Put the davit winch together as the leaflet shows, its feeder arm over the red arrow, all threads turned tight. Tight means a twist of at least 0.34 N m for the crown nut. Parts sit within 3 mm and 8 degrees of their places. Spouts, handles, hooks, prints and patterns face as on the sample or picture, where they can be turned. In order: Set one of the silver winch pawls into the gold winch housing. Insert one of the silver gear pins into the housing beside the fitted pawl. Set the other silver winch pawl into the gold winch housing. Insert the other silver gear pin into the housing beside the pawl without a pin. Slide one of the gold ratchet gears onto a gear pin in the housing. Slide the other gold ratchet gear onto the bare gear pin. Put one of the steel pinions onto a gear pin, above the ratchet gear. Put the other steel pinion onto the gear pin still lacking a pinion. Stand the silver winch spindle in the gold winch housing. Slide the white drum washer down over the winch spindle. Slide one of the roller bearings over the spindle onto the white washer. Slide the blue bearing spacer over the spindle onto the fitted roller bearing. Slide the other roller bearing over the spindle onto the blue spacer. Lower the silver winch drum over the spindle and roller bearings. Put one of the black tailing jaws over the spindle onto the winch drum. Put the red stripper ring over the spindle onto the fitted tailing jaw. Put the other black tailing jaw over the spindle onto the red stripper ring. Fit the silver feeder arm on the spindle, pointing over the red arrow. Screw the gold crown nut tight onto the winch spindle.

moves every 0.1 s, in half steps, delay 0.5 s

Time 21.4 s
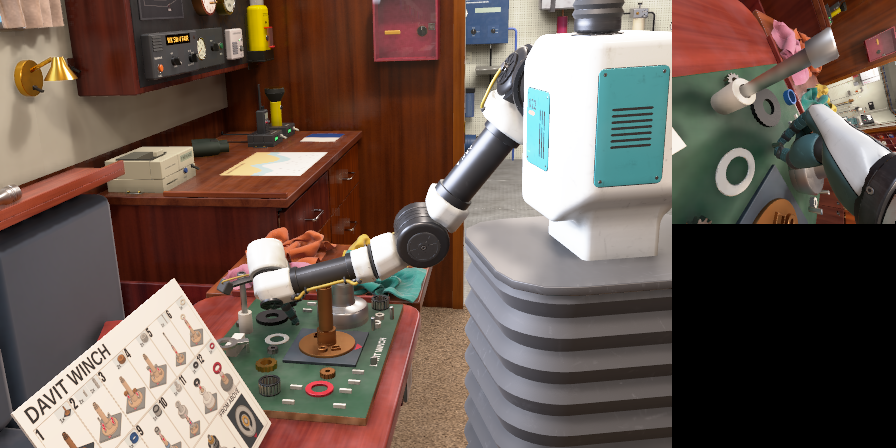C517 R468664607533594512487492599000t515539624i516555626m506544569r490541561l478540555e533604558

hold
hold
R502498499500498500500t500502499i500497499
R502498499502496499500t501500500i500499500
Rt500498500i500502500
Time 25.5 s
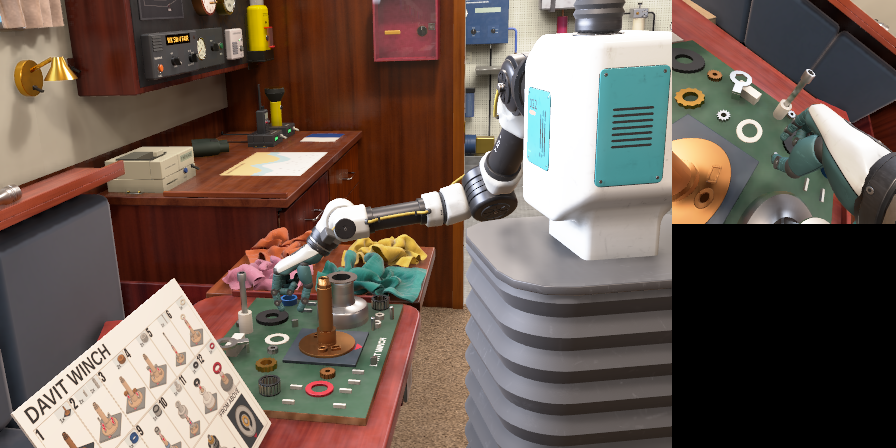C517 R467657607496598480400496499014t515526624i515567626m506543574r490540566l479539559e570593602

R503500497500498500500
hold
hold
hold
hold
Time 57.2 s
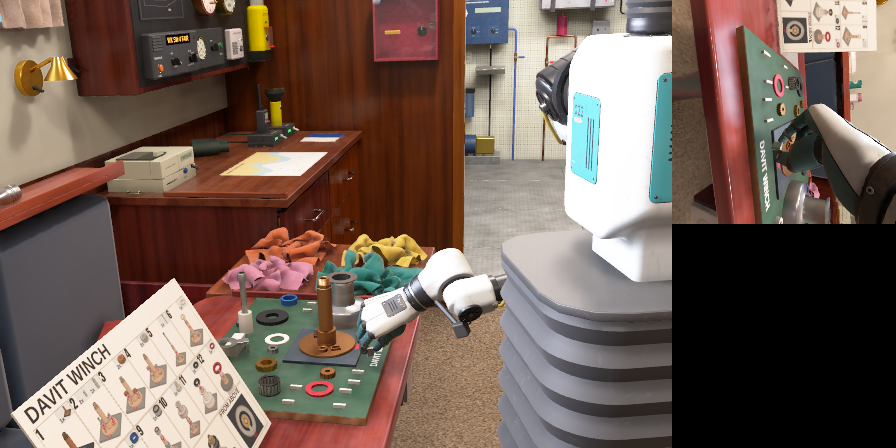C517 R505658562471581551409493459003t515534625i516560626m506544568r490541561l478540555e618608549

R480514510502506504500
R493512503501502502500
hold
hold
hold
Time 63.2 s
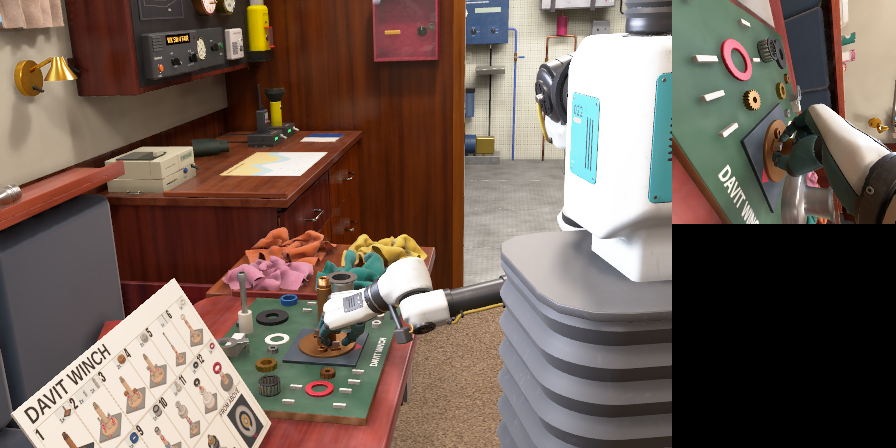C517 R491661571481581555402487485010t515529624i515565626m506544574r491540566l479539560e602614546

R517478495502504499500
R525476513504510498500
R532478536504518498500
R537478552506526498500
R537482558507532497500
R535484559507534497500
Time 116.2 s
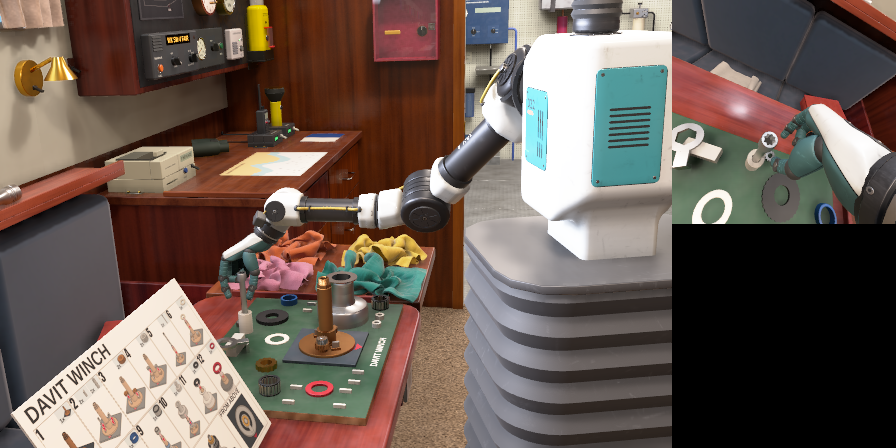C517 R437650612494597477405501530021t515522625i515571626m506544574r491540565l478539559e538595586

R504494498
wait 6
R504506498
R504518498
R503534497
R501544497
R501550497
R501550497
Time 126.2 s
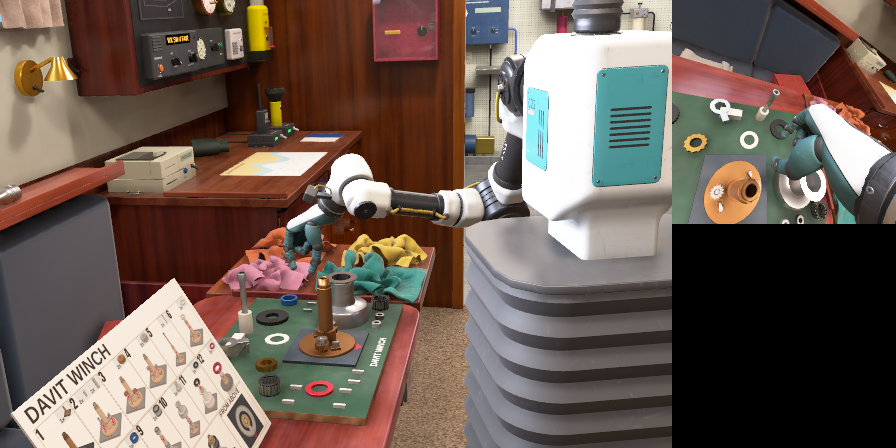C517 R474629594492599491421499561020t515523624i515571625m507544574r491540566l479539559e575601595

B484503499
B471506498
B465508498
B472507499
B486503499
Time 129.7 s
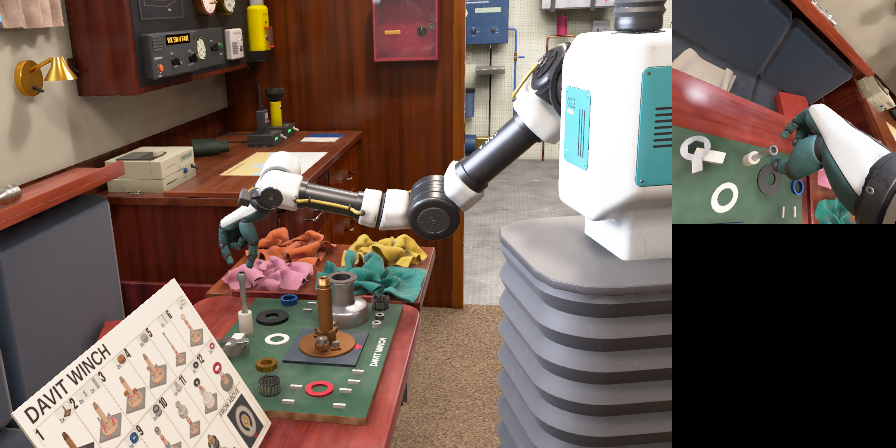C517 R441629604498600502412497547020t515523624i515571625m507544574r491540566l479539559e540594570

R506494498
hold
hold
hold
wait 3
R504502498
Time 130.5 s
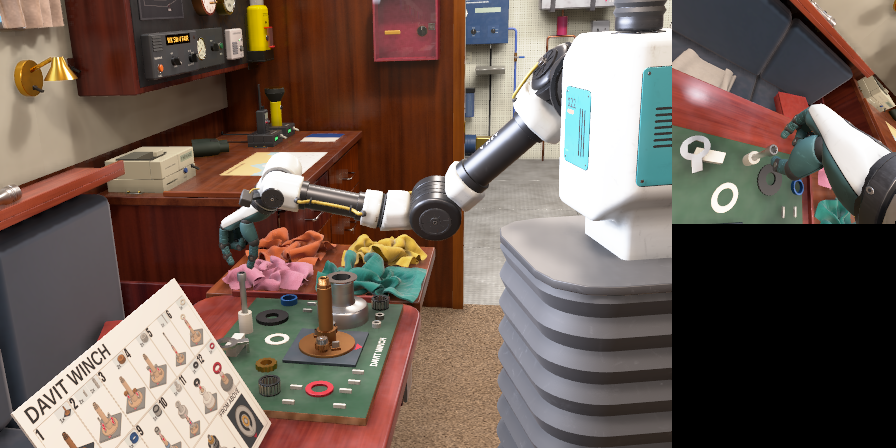C517 R441629604497600502412497547020t515523624i515571625m507544574r491540566l479539559e541594570

R502508499
R502522499
R502528499
R504526498
R503516497501500502500
R503508497
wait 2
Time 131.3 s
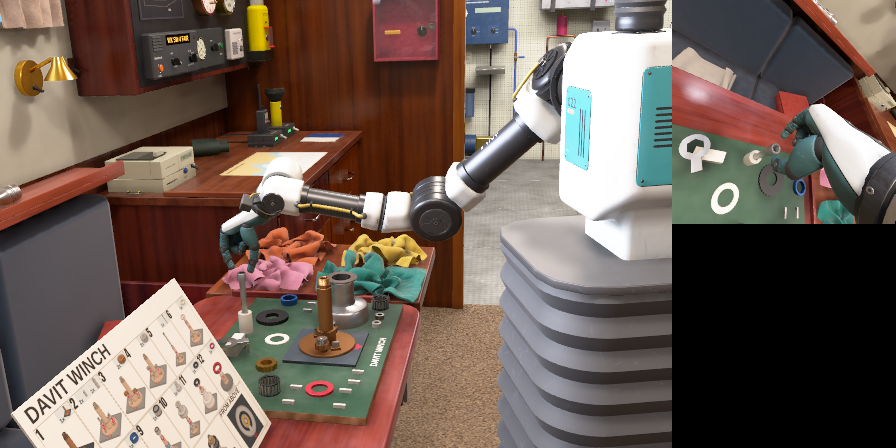C517 R441633604498600502412497547020t515523624i515571625m507544574r491540566l479539559e541595570

hold
Rt500511500i500488500
hold
Rt500511500i501487500
Rt500501500i500496500
Rt501508497i502489496m500500499r500501499
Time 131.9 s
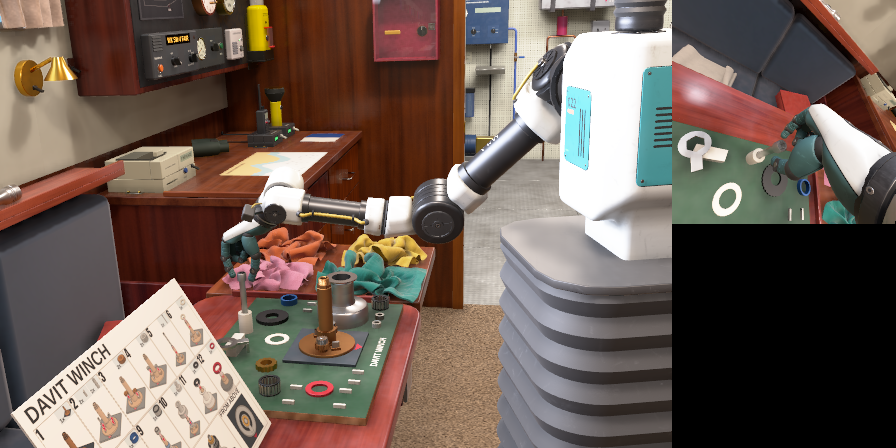C517 R441636604497600502412496547020t515523624i515571625m507544574r491540566l479539559e542596569

R502496499t503519493i504480491m500500497r500500497l500500498
Rt503528488i505473487
Rt503528489i504475488m500500497r500500497l501500497
Rt503528489i504474488m500500497r500500497
Rt504527489m500500497l501501498
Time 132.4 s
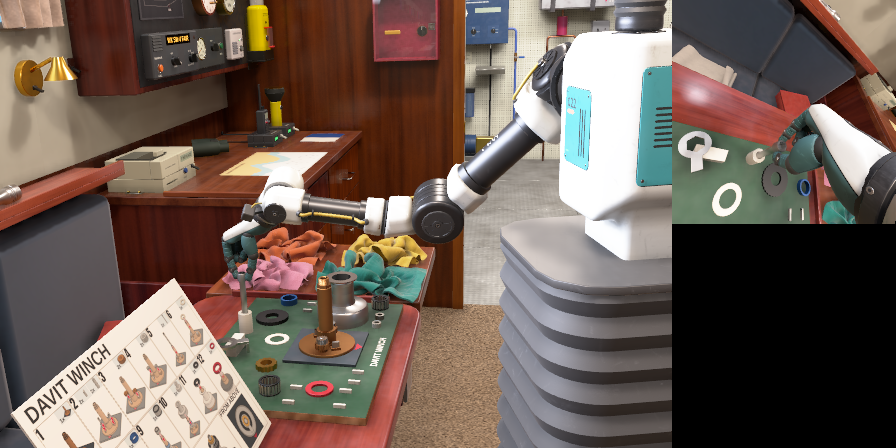C517 R441636604497600502412496547007t515530625i515560626m507544574r491540566l479539559e542596569

Rm500500497r499500497l500500498
hold
Rt505527489m500500497r500500497l500500498
hold
R503486497m500500497r500501498l500501498
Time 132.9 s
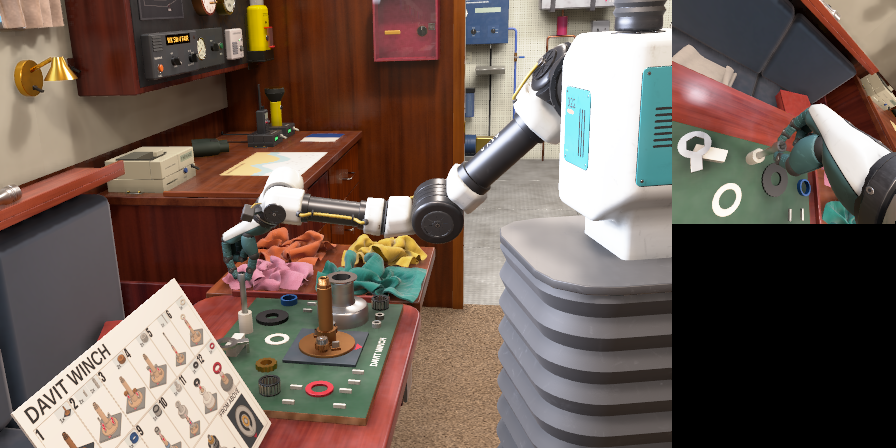C517 R441636604497600502412496547005t514532624i516559625m507544569r491540561l480540555e541595569

R503476497
R502460499m500500497r499501499
R502448499
R502440499m500501498r500501499l500501499
R504444498
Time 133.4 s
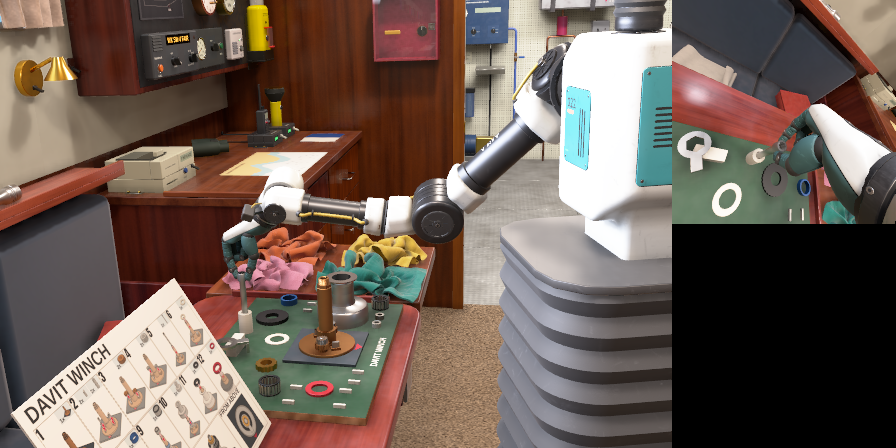C517 R441635604497600502412496547005t515532624i516559625m507544565r490540558l479540553e542596569

R508448494
R517452489500498500500r500501499l500501499
R532444482500496500500
R548436475500494500500
R562428467500492500500t505527489r499501499
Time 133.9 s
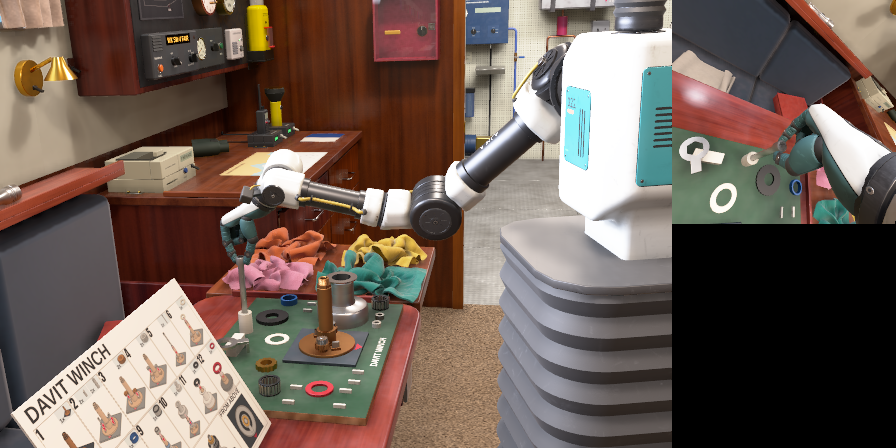C517 R441624604497600502412496547005t515532624i516559625m507545562r490541557l478541552e541594571

R572430459499490498500
R579432456499490498500
R582438453499488498500
R586446451500488500500
R589452450500488500500
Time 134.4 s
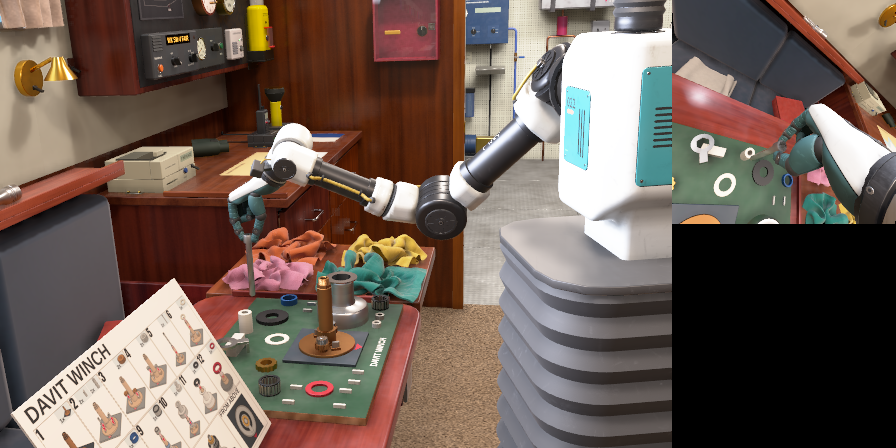C517 R450611599496600502410496544006t515532624i516559625m507545562r490542556l478542551e546596575

R588462452499490498500
R585472454499492498500
R570488460499494498500
R550502468
R528510480
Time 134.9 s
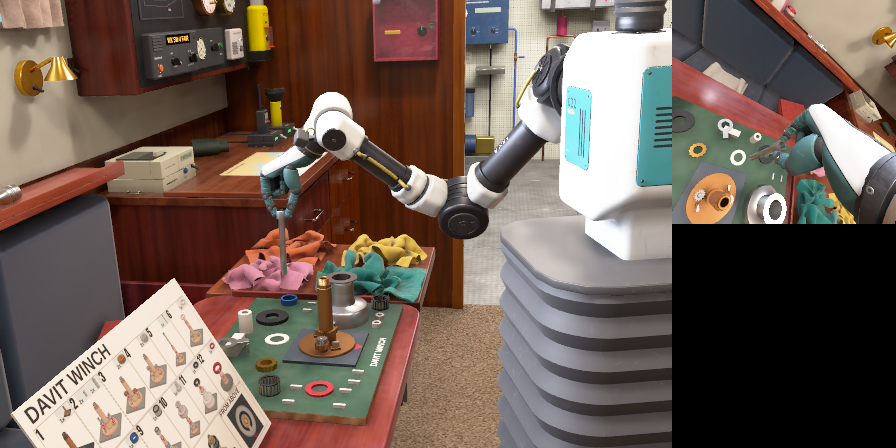C517 R470597588496600502406495535006t516532624i516559625m507545562r489543556l478542551e558598584

R512510488
R502506495
hold
hold
hold
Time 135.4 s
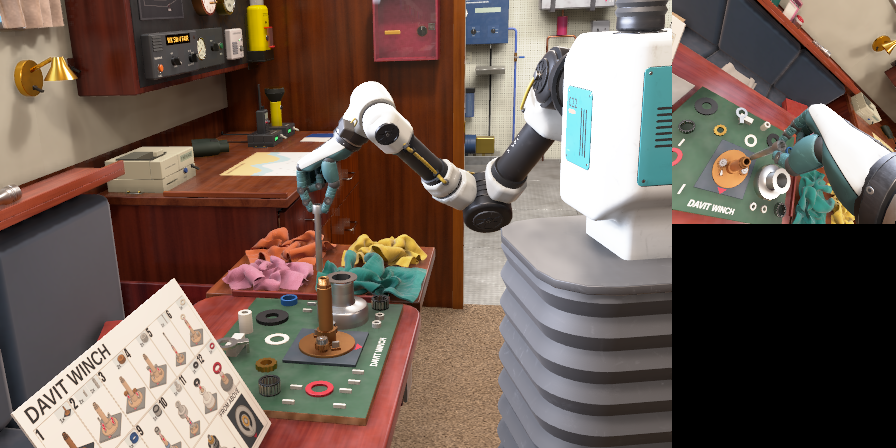C517 R486595580496600502405496531006t516532624i516559625m507545562r489543556l478542551e569599591

hold
hold
R498496496
R498498494
hold
hold
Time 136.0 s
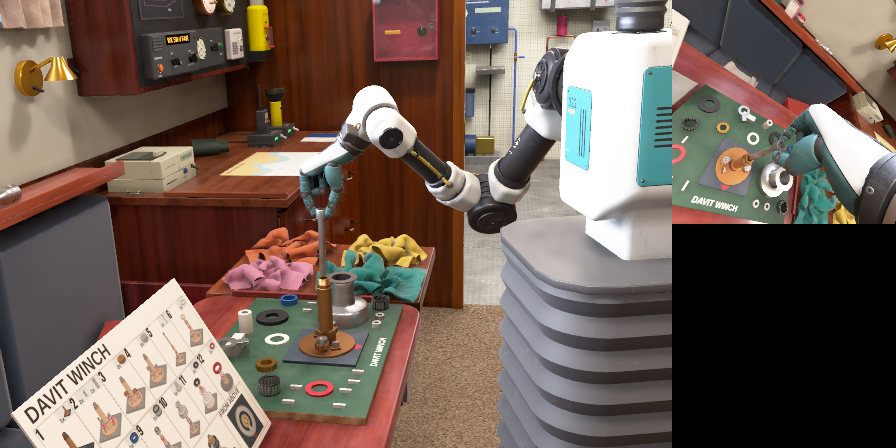C517 R486596580497600502405496531006t516532624i516559625m507545562r489543556l478542551e570599591

hold
hold
hold
Rt502528489
hold
hold
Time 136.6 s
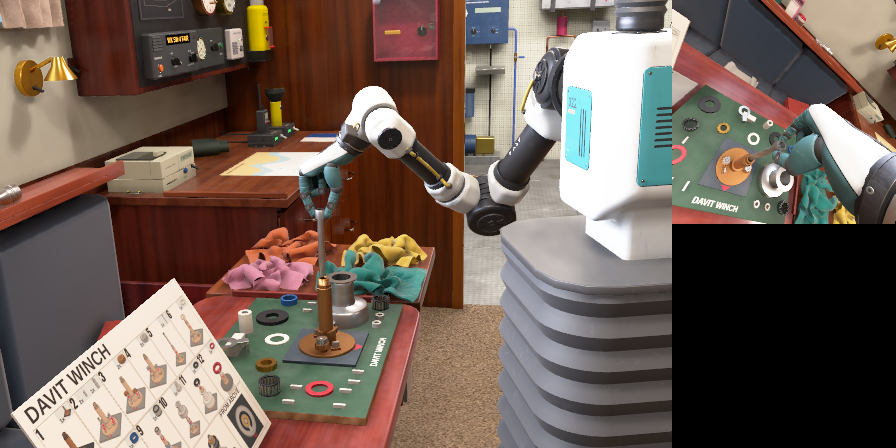C517 R485596580497600501405496531006t516532624i516559625m507545562r489543556l478542551e570600590

R503498497
R503502497
R503504497
R500506496
R500506496
R500506496
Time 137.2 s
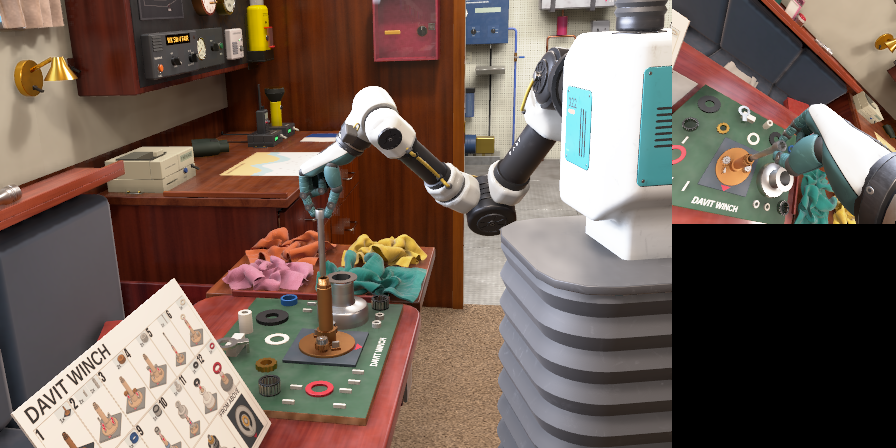C517 R486596580497600502405496531005t515532624i516559625m507545562r489543556l478542551e570600590

hold
hold
hold
R499498498
R497502499497500499500
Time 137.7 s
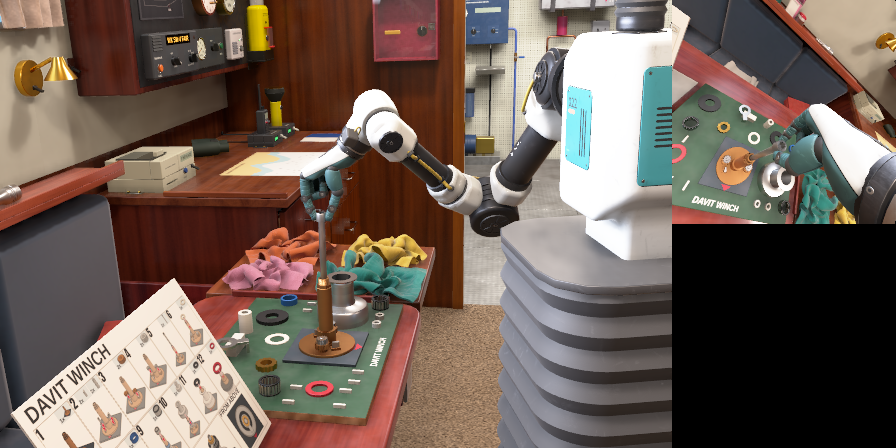C517 R486598580496600502405496531005t515532624i516559625m507545562r489543556l478542551e571600589

R497510499
R499518498
R500528496
R500536496
R500546496
R501552497
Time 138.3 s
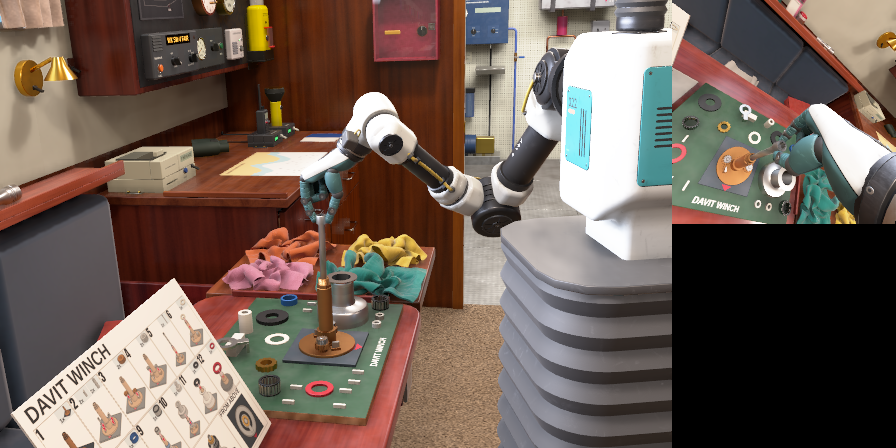C517 R486600580497600500405497531005t515532624i516559625m507545562r489543556l478542551e572600590

R501556497
R501558497
R501556497
R501552497
R499538498
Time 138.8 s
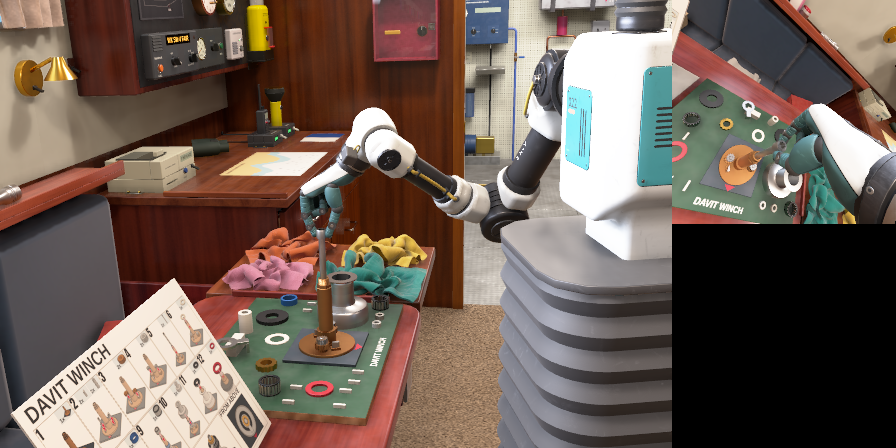C517 R486609580497600500405497531005t515532624i516559625m507545562r489543556l478542551e578604586

R499524498
R501514497
R501508497
R501504497
hold
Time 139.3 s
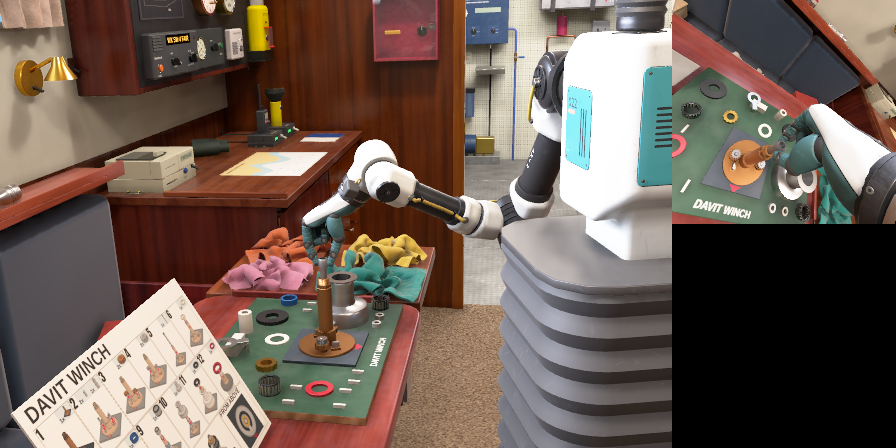C517 R486624580497600500405497531005t515532624i516559625m507545562r489543556l478542551e584609580

hold
hold
R499496498500498500500t502514495i502486495
R499496498500496500500t501500500i500499500
Rt500498500i500502500
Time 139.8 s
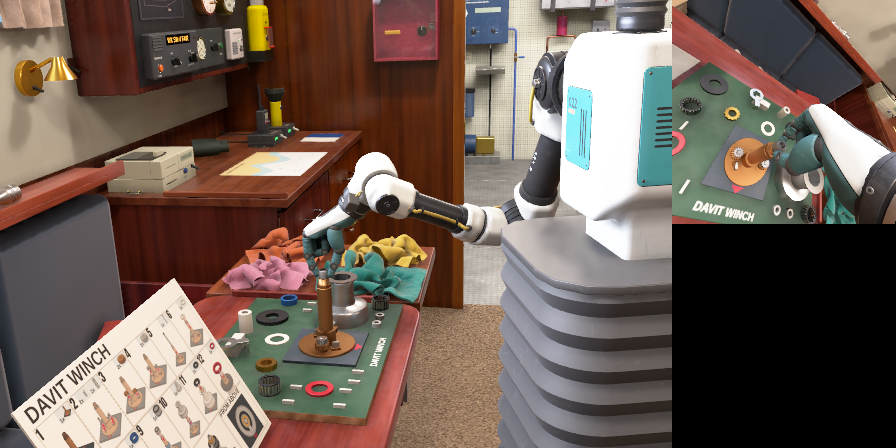C517 R486627580497600500405497531005t515532624i516559625m507545562r489543556l478542551e585609579

Rt500496500i500504500
R501498497t500493500i500508500m500500502r500499502l500499501
R501496497i500508500m500497504r500498506l501497503
R501488497t500497500i500505500m500500506r500499505l500498504
R500478496500502500500m500500506l501498506
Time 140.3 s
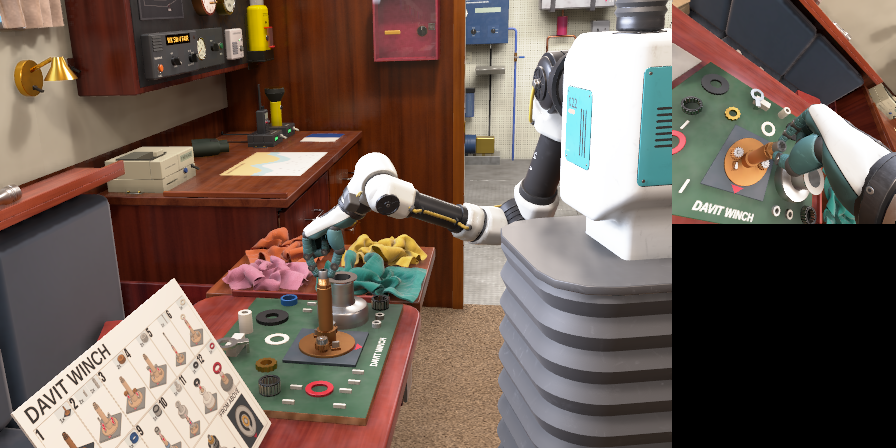C517 R485627580497600500404497529008t515530624i515561626m507545562r489543556l478542551e585609580

R498472496500504500500t500501500m499500506r500500505
R495472498m499500505l501500504
R481476501502506499500m500500502r501499503
R466484506502512499500m500500502r500500502l500500502
R450500510499520498500m500500502
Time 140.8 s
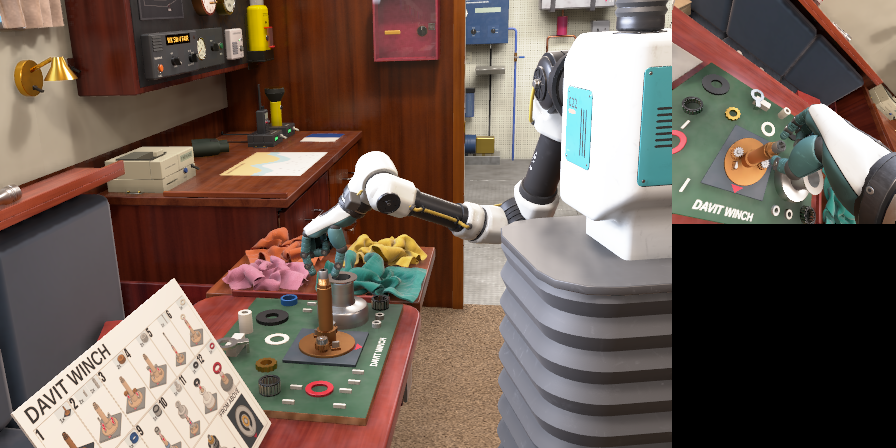C517 R486626580497600500405497530018t515524624i516569626m507544568r490541561l478540555e584609581

R443512513499526498500r500500501
R445528514500532500500
R453536513500536500500
R462542514500538500500
R470544512502540499500
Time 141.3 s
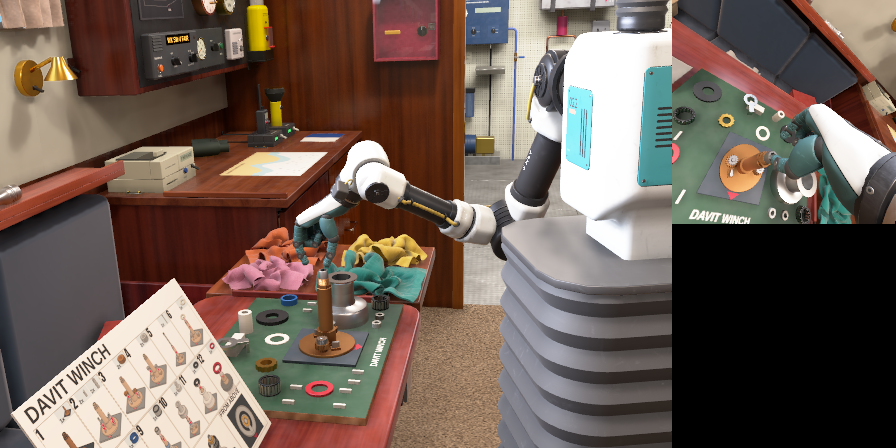C517 R480622581498600501407498538017t515524624i516569626m506543573r490540566l478539560e575610575

R476546510502540499500
R478546509500538500500
R482546510500538500500
R483546511500538500500
R484548509500538500500
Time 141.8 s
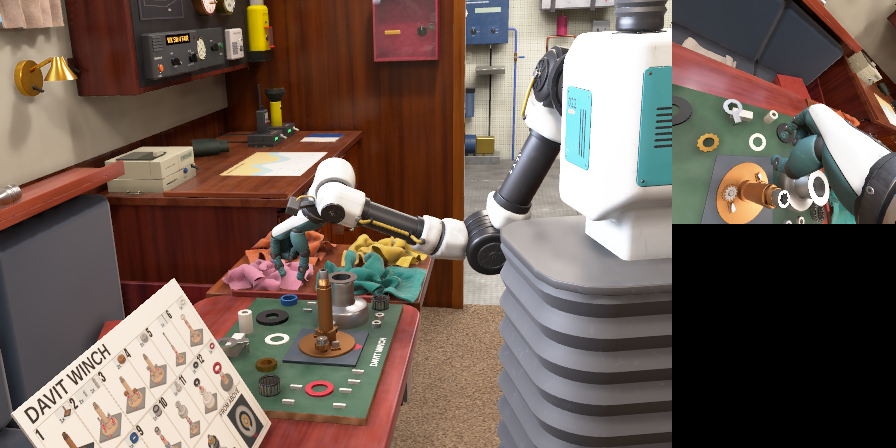C517 R468631585499600500424499564017t515524624i516569626m506543574r490540566l478539560e563610562

R485550511500538500500
R487554510500538500500
R487558510500536500500
R489556509500530500500
R491552510500526500500
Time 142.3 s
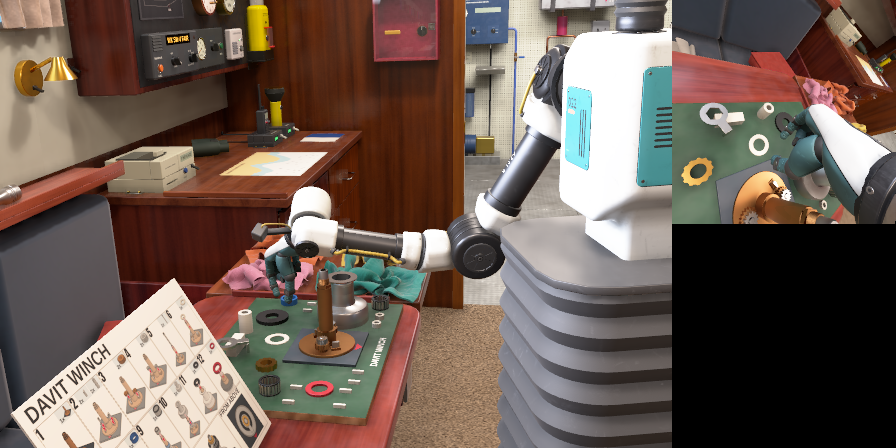C517 R463644588500600500449500586017t515524624i516569626m506543574r490540566l478539560e555608555

R494540507500516500500
R499526503501508502500
R502512499
hold
hold
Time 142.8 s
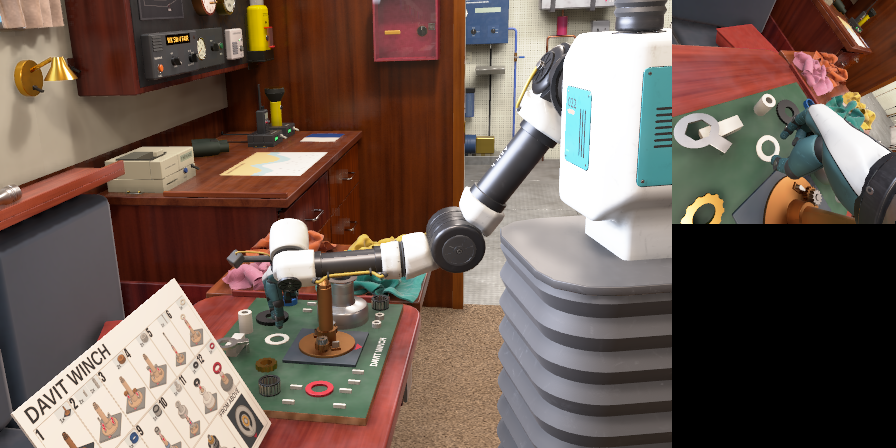C517 R459659591500600500475501597017t515524624i516569626m506543574r490540566l478539560e545603552

hold
hold
hold
R503494501
hold
hold
